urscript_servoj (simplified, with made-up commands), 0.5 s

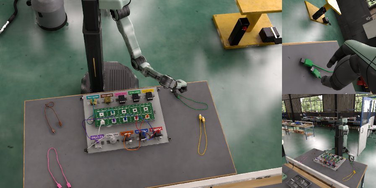R joints 57 36 87 41 -104 -86, 527 -453 860, 22 -26 -94, 77 64 0, 16, tips 20 32 149, 20 81 150, 8 52 89, -14 48 79. Torso joints 514. Base. Camera 50 -1500 2754, 9 48 -87, 100 -4 8
servoj([0.9977, 0.6355, 1.5238, 0.7090, -1.8206, -1.5015])
rq_move(220)
set_thumb([0.020, 0.032, 0.149])
set_index([0.020, 0.081, 0.150])
set_middle([0.008, 0.052, 0.089])
set_ring([-0.014, 0.048, 0.079])
set_torso([0.514])
set_base([0.000, 0.000, 0.0000])

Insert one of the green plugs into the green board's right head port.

servoj([0.9994, 0.5825, 1.5052, 0.6841, -1.7567, -1.5354])
set_middle([0.008, 0.052, 0.090])
set_base([0.000, 0.000, 0.0001])
